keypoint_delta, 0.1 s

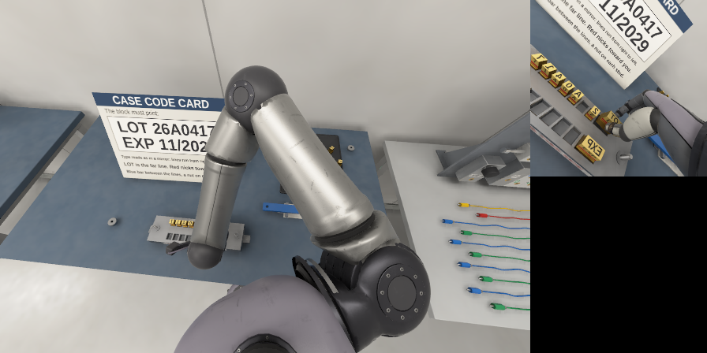R -141 575 170, -11 99 2, 9 -1 100, 2, tips 13 30 105, 13 51 105, 6 38 53, -8 36 47. Base. Head -25 59. Camera 640, 0 86 51, 100 0 0

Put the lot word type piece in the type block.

R500506500501499504500499495t501510497i501491497m500500500r500500500 B500500500
